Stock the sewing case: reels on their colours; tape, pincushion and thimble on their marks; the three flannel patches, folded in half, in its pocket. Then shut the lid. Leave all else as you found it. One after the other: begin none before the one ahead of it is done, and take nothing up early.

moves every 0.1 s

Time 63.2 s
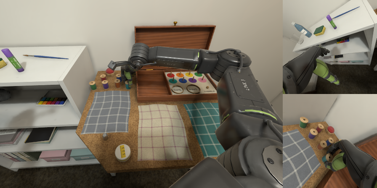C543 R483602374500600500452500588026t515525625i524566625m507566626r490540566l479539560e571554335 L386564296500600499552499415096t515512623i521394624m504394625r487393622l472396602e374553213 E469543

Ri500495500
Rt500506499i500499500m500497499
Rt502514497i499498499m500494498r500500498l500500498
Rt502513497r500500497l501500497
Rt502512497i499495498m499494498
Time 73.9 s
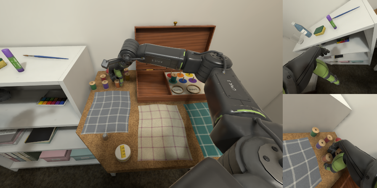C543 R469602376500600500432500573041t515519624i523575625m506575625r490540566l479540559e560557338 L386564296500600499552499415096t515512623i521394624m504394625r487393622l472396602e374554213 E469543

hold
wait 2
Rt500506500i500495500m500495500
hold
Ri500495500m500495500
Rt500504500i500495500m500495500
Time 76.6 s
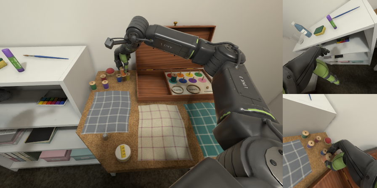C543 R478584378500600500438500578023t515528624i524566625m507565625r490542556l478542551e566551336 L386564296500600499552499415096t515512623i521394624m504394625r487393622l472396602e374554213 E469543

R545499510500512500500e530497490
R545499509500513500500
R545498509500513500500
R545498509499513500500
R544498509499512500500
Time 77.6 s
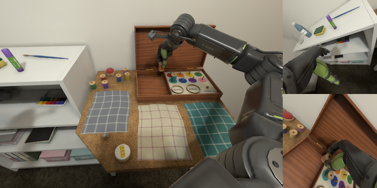C543 R529583390500600499484501599023t516528624i524566625m507565625r490543556l478542551e594552323 L386564296500600499552499415096t515512623i521394624m504394625r487393622l472396602e373553213 E469543

R544498510500512500500
R544498510500512500500
R544498509500513499500
R540500507500512499500
R532503506501509500500
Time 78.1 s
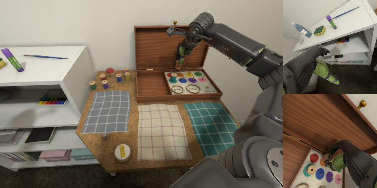C543 R552583395500600499507501600023t516528624i524566625m507565625r490543556l478542551e601553316 L385564296500600499552499415096t515512623i521394624m504394625r487393622l472396602e373553214 E469543

R521506504501506500500
R510510501
R502509500500501500500
Rt501517495i498491497m499492497
hold
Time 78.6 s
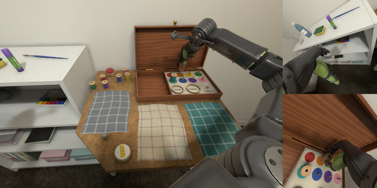C543 R556587396500600500511500599023t516528624i524566625m506565625r490543556l478542551e603555314 L385564296500600499552499415096t515512623i521394624m504394625r487393622l472396602e373553214 E469543

R500498498
hold
R500499499
R499502498
R499504498501500499500
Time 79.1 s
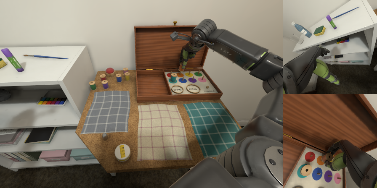C543 R556588396500600500511500599023t516528624i524566625m506565625r490543556l478542551e603555314 L385564296500600499552499415096t515512623i521394624m504394625r487393622l472396602e373553214 E469543

R500504498
R500504499500500500500
R500504499
R499504499
R500504499
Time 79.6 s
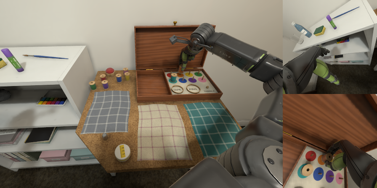C543 R556591396500600500511500599023t516528624i524566625m506565625r490543556l478542551e604555314 L385564296500600499552499415096t515512623i521394624m504394625r487393622l472396602e373553214 E469543

R500504499
R500504499
R500504499t500517495m500493498
R500504499
R500505499
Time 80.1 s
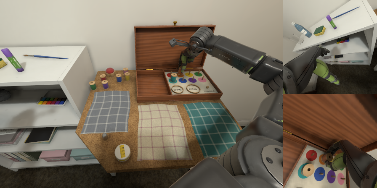C543 R556594396500600500511500599023t515528624i524566625m506566626r490543556l478542551e604556313 L385564296500600499552499415096t515512623i521394624m504394625r487393622l472396602e373553214 E469543

R500505499
R500504500
R500502500
R500499499
hold
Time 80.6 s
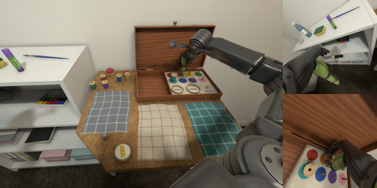C543 R556596396500600500511500599023t514528624i524566625m506565626r490543556l478542551e604556313 L386564296500600499552499415096t515512623i521394624m504394625r487393622l472396602e373553214 E469543

hold
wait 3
Rt502516496
Rt501508498i499496499m500496499
Rt500499500i500501500m500501500
Rt500498500i500502500m500503500
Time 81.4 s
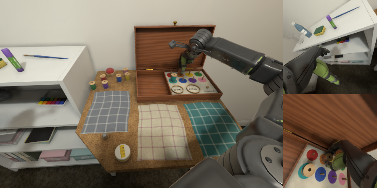C543 R556596396500600500511500599026t515526624i524567625m506566626r490543556l478542551e604556313 L385564296500600499552499415096t515512623i521394624m504394625r487393622l472396602e373553214 E469543

Rt500496500i500504500m500505500
Rt500496500i500504500
Rm500503500
R500498499i500501500m500502500r500498503l500500503
Rr500496505l500499503
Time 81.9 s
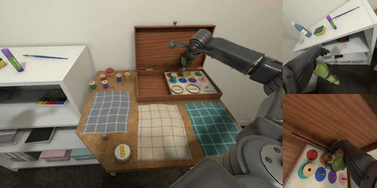C543 R556596396500600500511500599035t514522624i524571625m506572626r490542558l478542553e604556313 L385564296500600499552499415096t515512623i521394624m504394625r487393622l472396602e373553214 E469543

Rr500499505l501498506
Rr500499503l500499503
Rr500500502l500500503
Ri500501500r500500502l500500502
Rr500500502
Rr500500502
Rr500500502l500500501
R499499499r500500502
Rl500499501
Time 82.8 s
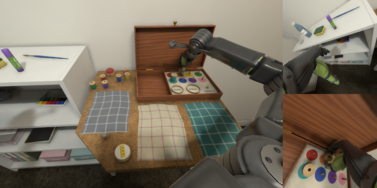C543 R556596396500600500511500599035t514522624i524572625m506572626r490540565l478540559e604556313 L385564296500600499552499415096t515512623i521394624m504394625r487393622l472396602e373553214 E469543

hold
Rl501499501
Rl501500500
R499497499t501496500i500504500m501504499
R500491499
R499484499m500503500
R498478498
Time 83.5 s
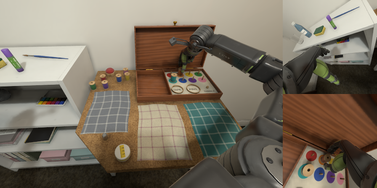C543 R556591396500600500511500599043t515518624i524576625m506576625r490540566l479539560e604555313 L385564296500600499552499415096t515512623i521394624m504394625r487393622l472396602e373553214 E469543

R493476498500499500500t500499500
R480482497500496500500
R467490496500493500500
R460496496500492500500
R458498496500492500500
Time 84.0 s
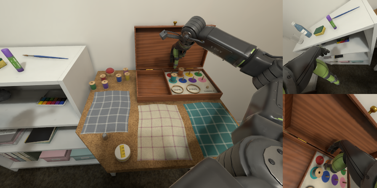C543 R543585395500600500502500600043t515518624i524576625m506576625r490540566l479539560e598554319 L385564296500600499552499415096t515512623i521394624m504394625r487393622l472396602e373553214 E469543

R457499496500491500500
R456500496500491500500
R457500495500492500500
R457499495501492500500
R458498496501491500500e478495513
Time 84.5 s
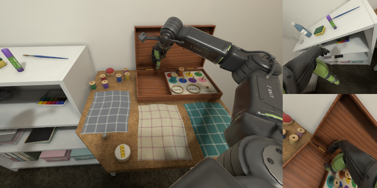C543 R517586392500600500485500599043t515518624i524576625m506576625r490540566l479539560e587554327 L386564296500600499552499415096t515512623i521394624m504394625r487393622l472396602e373553214 E469543

R458499496500491500500
R458499496500492500500
R457500495500491500500
R458499496500491501500
R458499496500492501500
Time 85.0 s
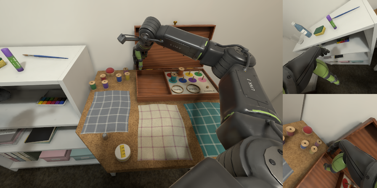C543 R494586391500600500469500595043t515518624i524576625m505574625r490540566l479539559e572552334 L386563296500600499552499415096t515512623i521394624m504394625r487393622l472396602e373553214 E469543

R457499496501491501500
R457500496500491500500
R458500496500492500500
R462502496500492500500
R473509497501494500500
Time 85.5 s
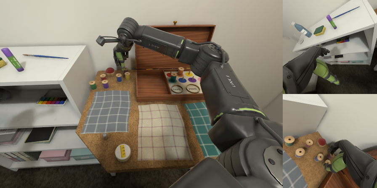C543 R473586389500600500455501589043t515518624i524576625m506576625r490540566l479539559e555552338 L386564296500600499552499415096t515512623i521394624m504394625r487393622l472396602e374553214 E469543

R485516498501497500500
R495517499
R500513500500500501500
R501506499
R501501499
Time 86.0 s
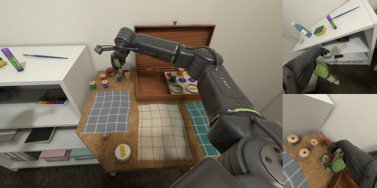C543 R469594388500600500453500588043t515518624i524576625m506576625r490540566l479539559e553555339 L386563296500600499552499415096t515512623i521394624m504394625r487393622l472396602e374553213 E469543

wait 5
R502499500
hold
hold
hold
R500500499
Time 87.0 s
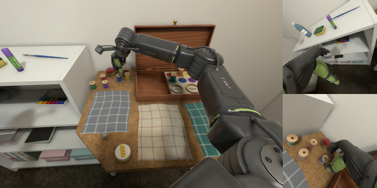C543 R470594389500600500453500588043t515518624i524576625m506576625r490540566l479539559e553555339 L386563296500600499552499415096t515512623i521394624m504394625r487393622l472396602e374553213 E469543

R500502499
R500504498
R499506498
R500508499500499500500
R500509499
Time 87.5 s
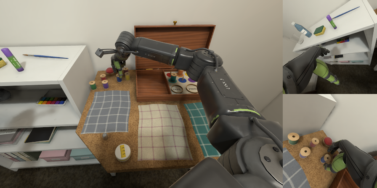C543 R469598388500600500452500588043t515518624i524576625m506576625r490540566l479539559e553556339 L386563296500600499552499415096t515512623i521394624m504394625r487393622l472396602e374553213 E469543

R501508499
R500507499
R501505500
R501503500
hold
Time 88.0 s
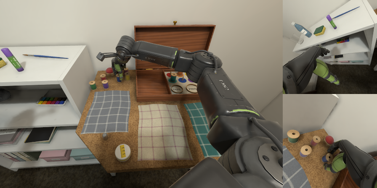C543 R469601388500600500452500588043t515518624i524576625m506576625r490540566l479539559e553558339 L386563296500600499552499415096t515512623i521394624m504394625r487393622l472396602e374553213 E469543

hold
R500499499
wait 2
R501499499
Rt500505500i500495500m500495500
hold
Rt500505500m500495500
Rt500504500i500496500m500495500
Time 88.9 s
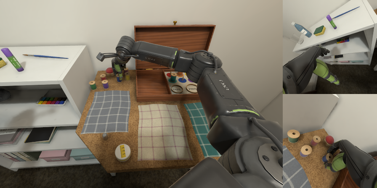C543 R469601388500600500452500588034t515522624i524571625m506571625r490540566l479539559e553558339 L386563296500600499552499415096t515512623i521394624m504394625r487393622l472396602e374553213 E469543

Rt500504500i500496500m500495500
Rt500504500i500496500m500495500
Rt500504500i500496500m500495500
Rt499499500i500496500m500500499
Ri500495500
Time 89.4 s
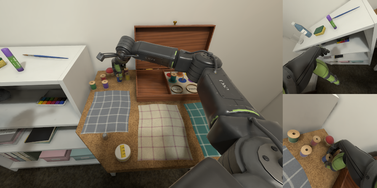C543 R469601388500600500452500588027t515524625i524565625m506566625r490540566l479539559e553558339 L386563296500600499552499415096t515512623i521394624m504394625r487393622l472396602e374553213 E469543

Rt500503499i499500500m500498499
Rt501511498i499499499m500494499r500500499l500500499
Rt502516496i499496498m500492498r500500497l500500497
Rt501514497
Rr500500497l501500497
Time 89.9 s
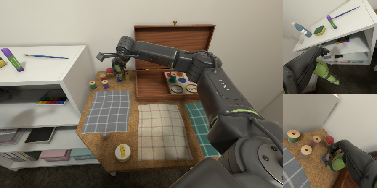C543 R469601388500600500452500588024t516526624i523565625m506566625r490540563l479539557e553558339 L386563296500600499552499415096t515512623i521394624m504394625r487393622l472396602e374553213 E469543

Ri500495499m500492497r500500497l501501498
Rt501514497l501501498
Rr500500497l500500498
R500495499i499494498l500500498
R501489499t501515496m500491497r500501497l500500498
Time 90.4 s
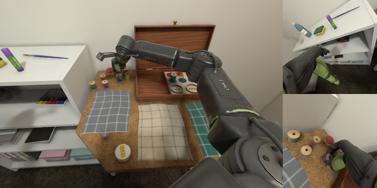C543 R469600388500600500452500588024t516526624i524565625m506565625r490540559l479540553e553558339 L386563296500600499552499415096t515512623i521394624m504394625r487393622l472396602e374553213 E469543

R501480500l500501498
R501471500i499494499
R503464499500501500500t501516496r499501499l500501499
R507463498500502500500r499501499l500501499
R518472498500504500500
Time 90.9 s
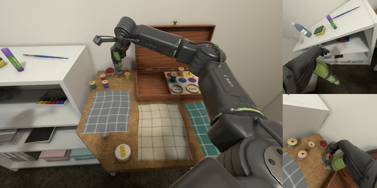C543 R471586388500600500453500588024t516527624i524565625m507566625r490542557l478541552e553551339 L386563296500600499552499415096t515512623i521394624m504394625r487393622l472396602e374553213 E469543

R533486497500507500500t501517495m499490496r500501499
R544495497500510500500i499493498
R547498496500511500500r500501499
R546498496500510500500
R545498496499510500500
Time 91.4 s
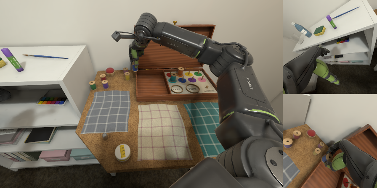C543 R495582387500600500471500596023t516527624i524565625m506565625r490543556l478542551e570551335 L386563296500600499552499415096t515512623i521394624m504394625r487393622l472396602e373553213 E469543

R546498496499511500500
R546498496500511500500
R546499496500510500500
R546499496500510500500
R546499495499510499500
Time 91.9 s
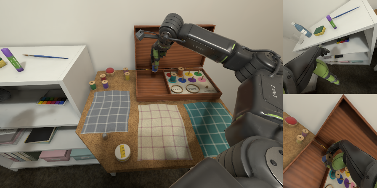C543 R520582385499600500491500600023t516527624i524565625m506565625r490543556l478542551e588552327 L386563296500600499552499415096t515512623i521394624m504394625r487393622l472396602e373553214 E469543

R545498496499510499500
R545497496500511500500
R545498496500511500500
R545499496500510500500
R545498496500510500500
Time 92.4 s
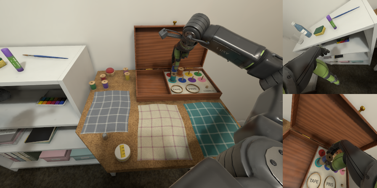C543 R545581383499600500511500599023t516527624i524565625m506565625r490543556l478542551e601554316 L385563296500600499552499415096t515512623i521394624m504394625r487393622l472396602e373553214 E469543

R540500496500509499500
R531505496500507499500
R519510497500505500500
R508513499
R502510500
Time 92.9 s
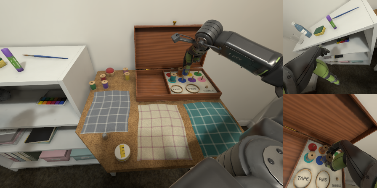C543 R557586383500600500520500598023t516527624i524565625m506565625r490543556l478542551e608555308 L385563296500600499552499415096t515512623i521394624m504394625r487393622l472396602e373553214 E469543

R500504499
hold
Rm500489496
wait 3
R498498499
hold
